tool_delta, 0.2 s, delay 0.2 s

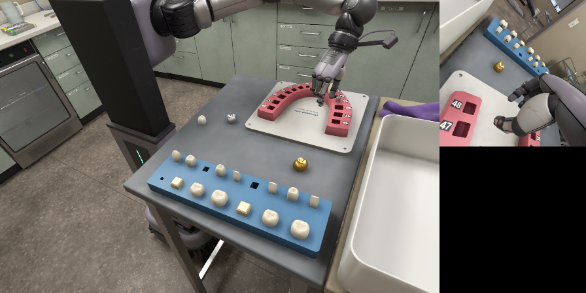R 218 373 548, 1 100 1, -77 1 -64, 18, tips 13 18 104, 12 61 105, 6 37 62, -8 34 55. Base. Camera 477, -9 67 74, 99 13 0

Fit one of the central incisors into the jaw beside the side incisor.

R563606499499500474500t500500500i500500500m500500500r500500500 B500500500
